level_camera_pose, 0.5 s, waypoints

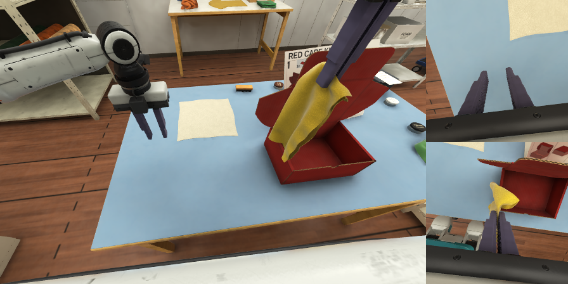R 210 150 265, -1 100 0, 99 1 13, 4. L -179 374 329, 0 100 0, 99 0 14, 36. Base. Head -6 52. Camera 487, 0 78 62, 100 0 0
R552537316499600500599501513004 L455594332500600500599500514036 B500500500 E500500

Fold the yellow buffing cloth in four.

R571538319500600500599500513001
